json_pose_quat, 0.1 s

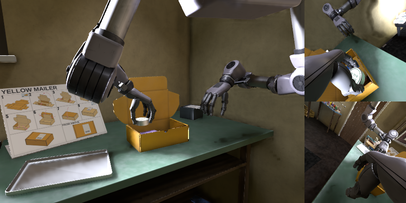R 261 -122 907, -3 13 -99, -26 96 13, 62, tips 15 8 124, 24 85 125, 5 85 125, -14 85 121, -36 86 110. L 293 198 897, 0 1 -100, -14 99 1, 50, tips 15 -13 125, 23 -76 126, 5 -80 126, -13 -74 122, -33 -73 110. Base. Camera -480 366 1109, 95 -26 -17, -27 -96 -3
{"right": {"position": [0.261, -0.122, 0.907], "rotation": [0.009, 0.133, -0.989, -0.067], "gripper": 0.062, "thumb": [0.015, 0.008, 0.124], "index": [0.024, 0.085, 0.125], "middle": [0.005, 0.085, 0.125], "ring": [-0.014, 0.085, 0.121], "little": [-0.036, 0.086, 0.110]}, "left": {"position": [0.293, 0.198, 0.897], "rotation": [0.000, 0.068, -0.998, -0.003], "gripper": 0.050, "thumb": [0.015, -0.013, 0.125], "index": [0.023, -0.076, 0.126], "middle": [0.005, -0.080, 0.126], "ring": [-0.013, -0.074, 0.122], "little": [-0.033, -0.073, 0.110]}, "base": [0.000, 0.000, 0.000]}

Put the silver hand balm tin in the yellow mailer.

{"right": {"rotation": [0.009, 0.133, -0.989, -0.068], "ring": [-0.015, 0.085, 0.121], "little": [-0.037, 0.086, 0.110]}, "left": {"position": [0.322, 0.148, 0.895], "rotation": [-0.001, 0.077, -0.997, -0.001], "gripper": 0.036, "thumb": [0.016, -0.024, 0.123], "index": [0.023, -0.071, 0.125], "middle": [0.005, -0.074, 0.125], "ring": [-0.013, -0.072, 0.121], "little": [-0.034, -0.073, 0.110]}}
